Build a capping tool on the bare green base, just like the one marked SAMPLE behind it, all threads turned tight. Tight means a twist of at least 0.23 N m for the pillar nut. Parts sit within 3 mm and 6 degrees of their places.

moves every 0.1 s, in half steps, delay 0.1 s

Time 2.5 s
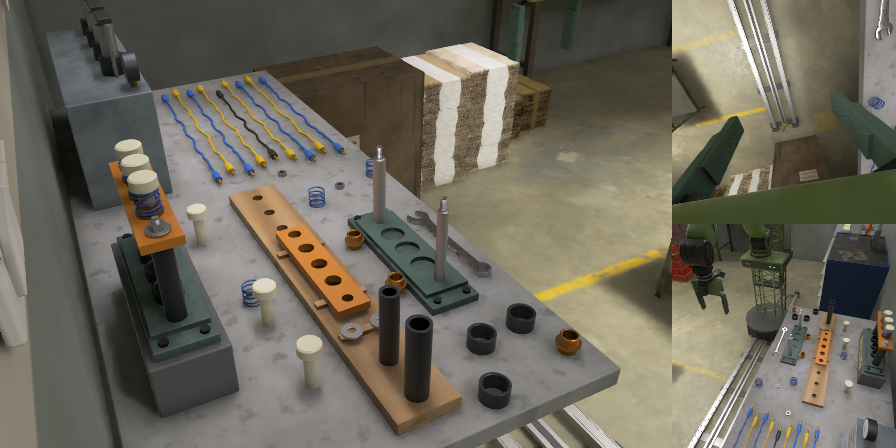C532 R586587526500600500410500457104e647475440

hold
B501500503
B504500512
B507500523
B511500535
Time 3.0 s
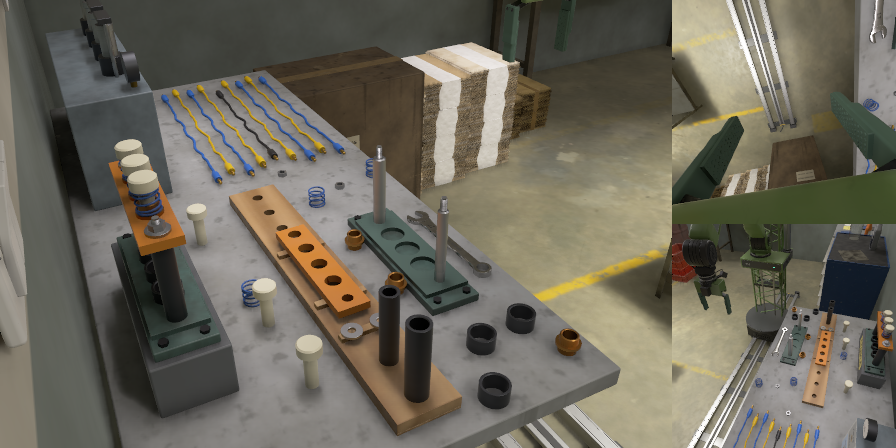C532 R582587523500600500411500455104e646475440

B514499546
B517498555
B520498563
B522497570
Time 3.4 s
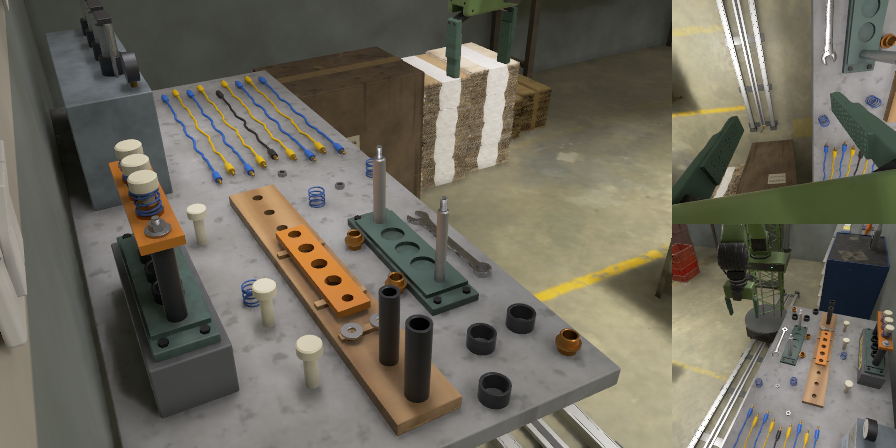C532 R552587506500600500418500443104e629475433

B522496575
B522495577
B522493579
B521492578
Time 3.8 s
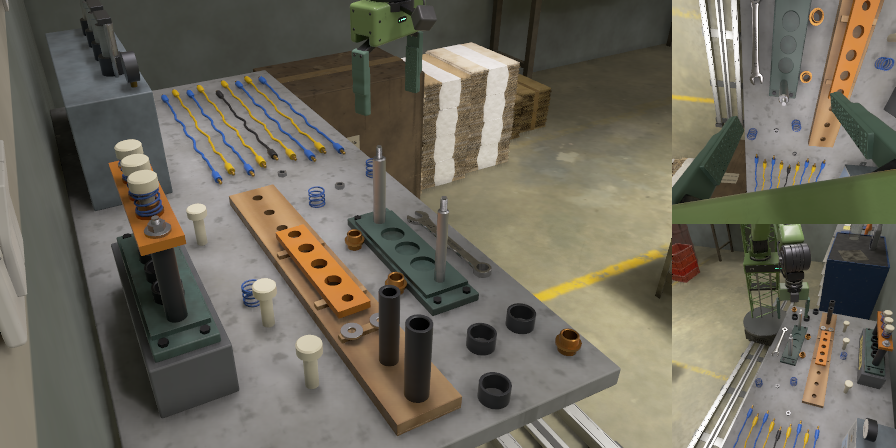C532 R512587471500600500433500426104e604475418

B519491575
B516491571
B514492566
B512492558
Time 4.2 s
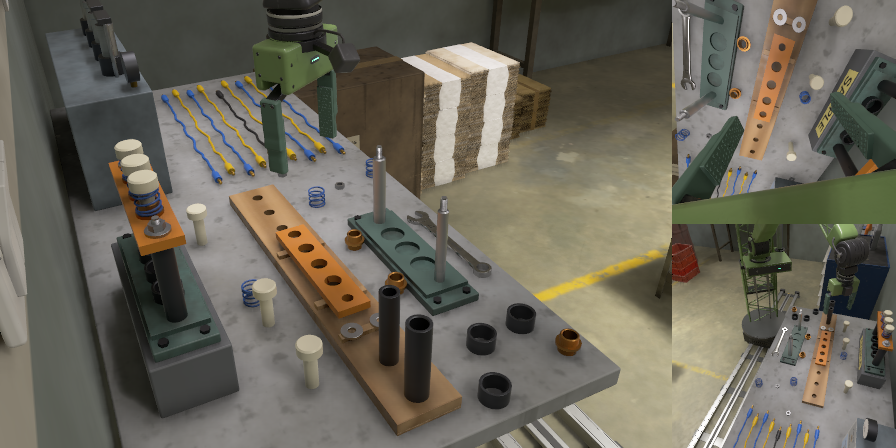C532 R487587435500600500449500414104e585475398

B509493549
B507494538
B505496527
B503498516
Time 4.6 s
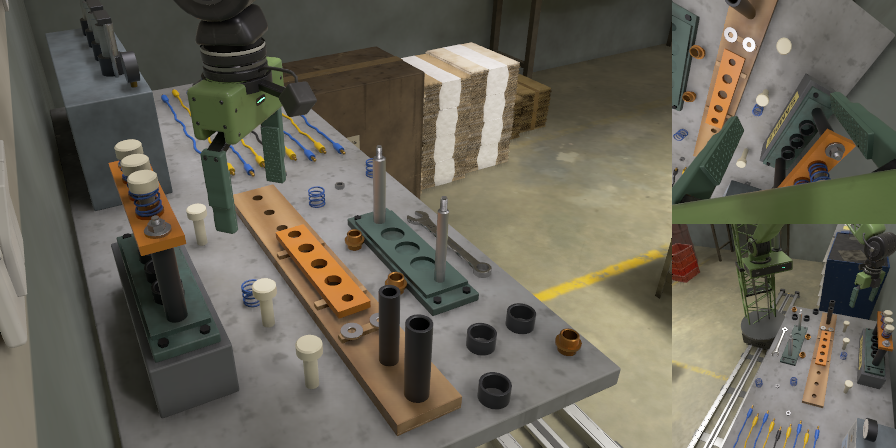C532 R473587401500600500463500407104e576475382

hold
hold
hold
hold
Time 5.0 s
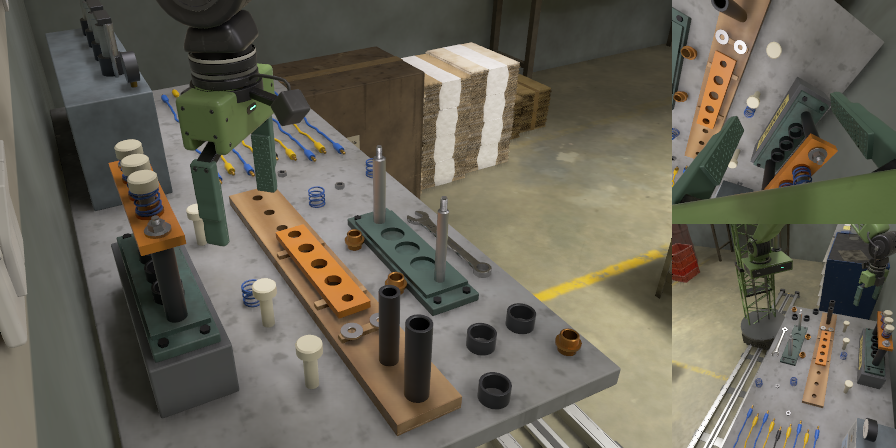C532 R472587398500600500465500406104e575475379

hold
hold
R507486501500500500460
R517472502500500500460
R538476505500500500460
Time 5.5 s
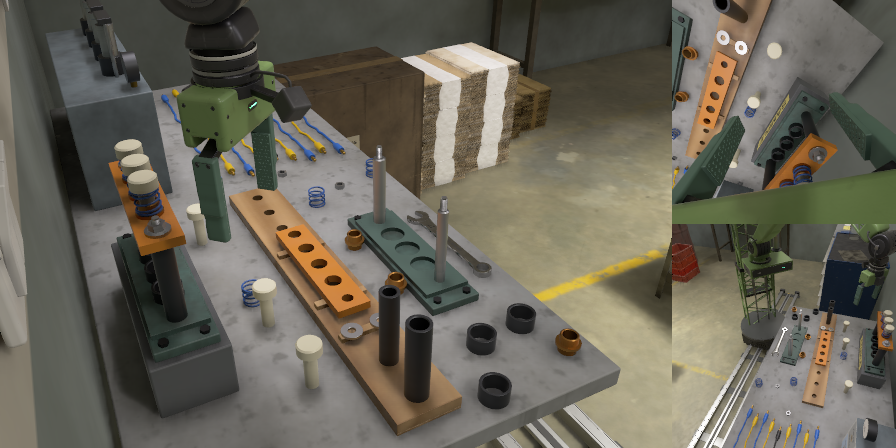C532 R473585398500600500465500406095e576474379

R558494510500500500464
R580518513
R591534516
R594546516
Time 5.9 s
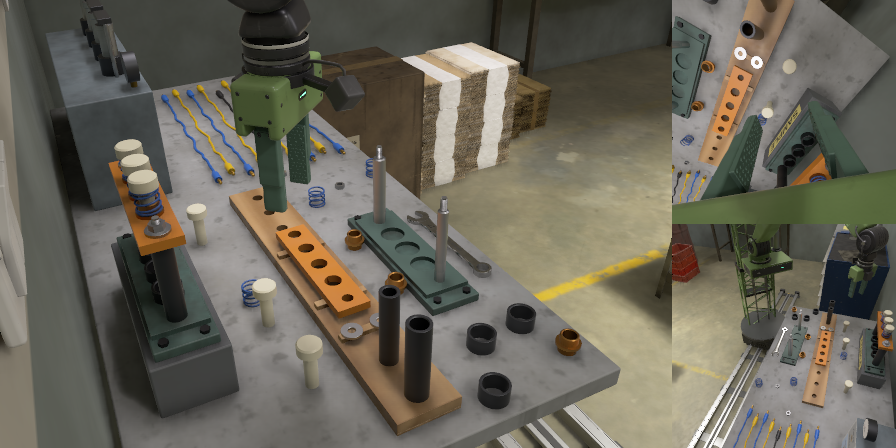C532 R487586400500600500465500406053e584466380

R593552514
R591552513
R590552514
R590552514
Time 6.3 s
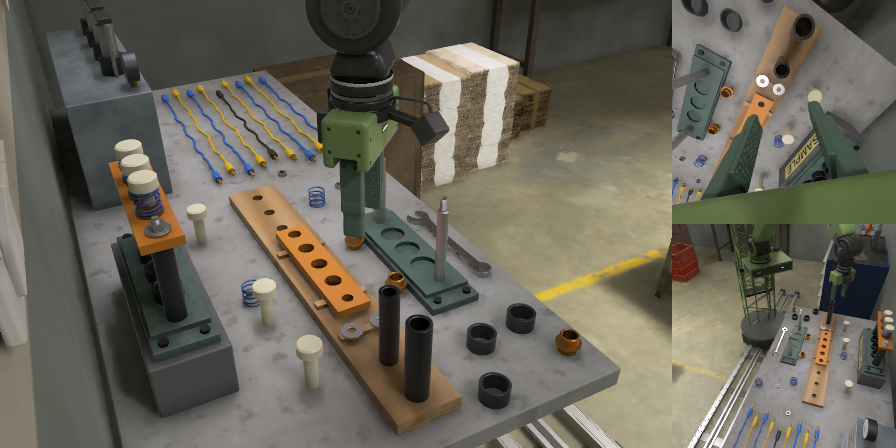C532 R507597403500600500465500406053e592460382

R590554514
R588558516500498500500
R586562513
R580566511
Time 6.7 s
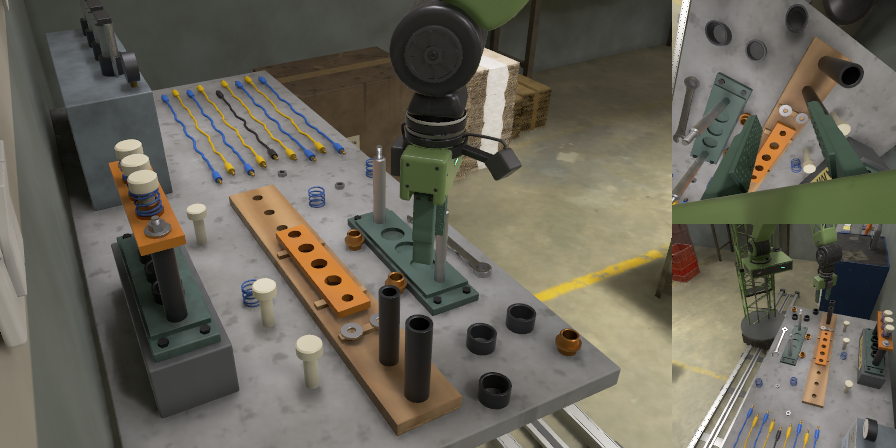C532 R526610407499600500466500406053e597457386

R571574511
R558582510
R546584506
R529576504
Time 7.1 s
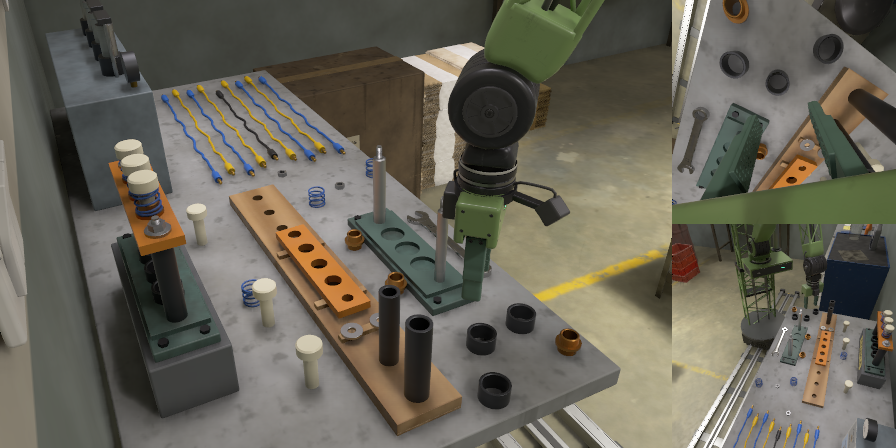C532 R540626409499600500466500406053e594460391

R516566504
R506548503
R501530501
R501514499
